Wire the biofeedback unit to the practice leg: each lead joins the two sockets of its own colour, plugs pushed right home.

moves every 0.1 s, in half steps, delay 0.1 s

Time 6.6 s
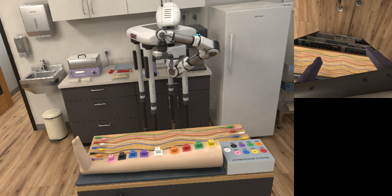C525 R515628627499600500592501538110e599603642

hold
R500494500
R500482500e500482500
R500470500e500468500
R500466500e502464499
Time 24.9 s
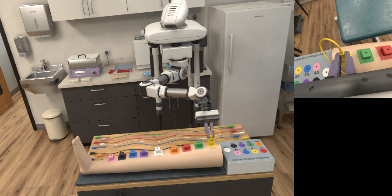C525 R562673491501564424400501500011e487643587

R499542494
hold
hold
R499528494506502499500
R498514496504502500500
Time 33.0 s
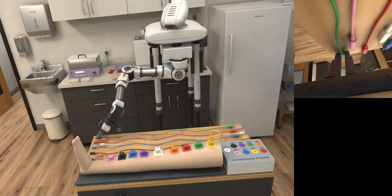C525 R399713574433574500501500400011e453638658

R513418498482516482500
R529404495478522477500
R559400489477524476500
R585408483477524476500
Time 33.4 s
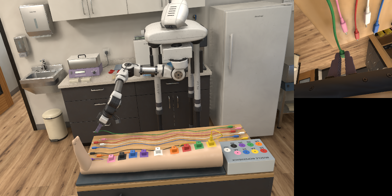C525 R402698574441581498489489401011e454632662

R600416482478522477500
R606420479480522477500e505478511
R608424480480522477500
R609426478480522477500
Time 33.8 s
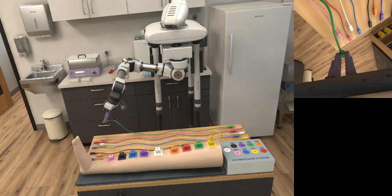C525 R421680570454589492471477407011e455625665

R610430475480522477500
R614434469478522477500
R615442462477524476500
R615448457477524476500
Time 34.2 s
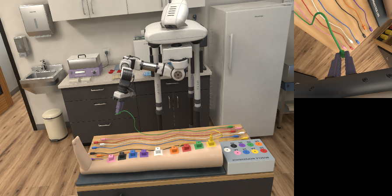C525 R444666565467593484453469418011e456621664

R616456450477522476500
R617464443477522476500
R616474437477522476500
R614482433477524476500
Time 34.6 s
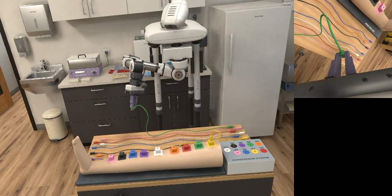C525 R465657556478594474437466430011e457619657

R612492429477524476500
R611498426477522476500
R610502424477522476500e511510426
R609502422478522477500e514514420
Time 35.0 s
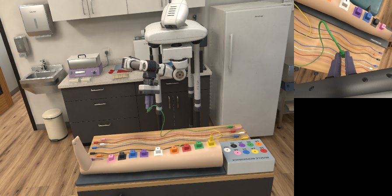C525 R491654540490591460419469450011e458618644

R609504422478522477500e520508419
R607504423478522477500e525508419
R607504423478522477500
R608504420477524476500
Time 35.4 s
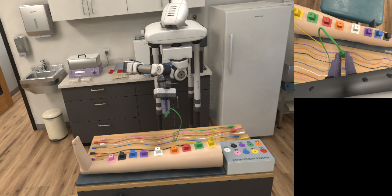C525 R511655526496586448409475466011e462620627

R608504420477524476500
R604506420478522477500
R590514416479522479500
R568524411479522479500
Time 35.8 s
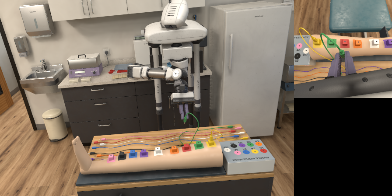C525 R536656508500575434402488486011e471622609

R536536420483516484500
R512546438488510488500
R498544463493506495500
R495536485
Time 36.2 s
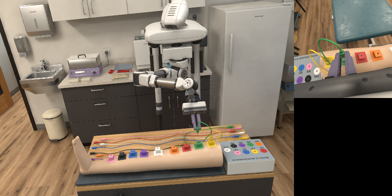C525 R546662492501567426400499498011e479629597

R496520497
hold
hold
hold
hold
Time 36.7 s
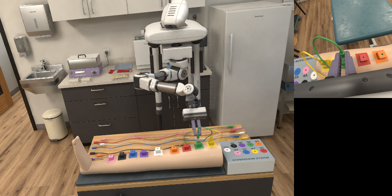C525 R546667490500566425400500499011e479632596

R504506503497500499500
R507514505
R506518504
R503518501
R500522500
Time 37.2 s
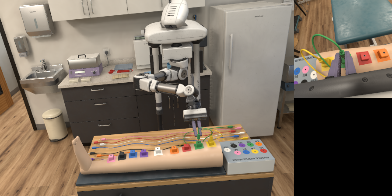C525 R546669491501565424400500499011e478634596

R500522500
R500518500502500499500
hold
R499508498
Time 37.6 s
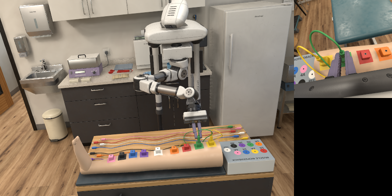C525 R546672491501565424400500499011e478636596

hold
R499508498
R500520496504500500500
R500534496
R499542494506500499500
R499550494509500500500
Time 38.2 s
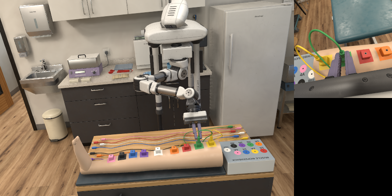C525 R546673491501565424400500499011e478637596

R499544494
R499542494
R500526496506502499500
R499512498504502498500
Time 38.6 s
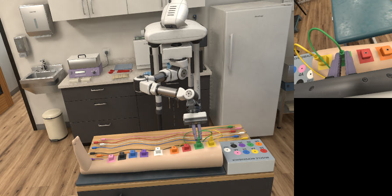C525 R547674491501565424400500499011e478638596

R499504498502500499500
R499498498
hold
hold
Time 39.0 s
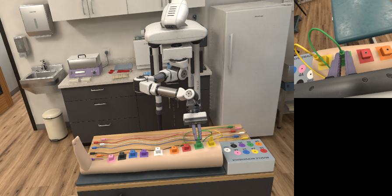C525 R546674491501565424400500499011e478637596

R499498498500500500514
hold
hold
hold
hold
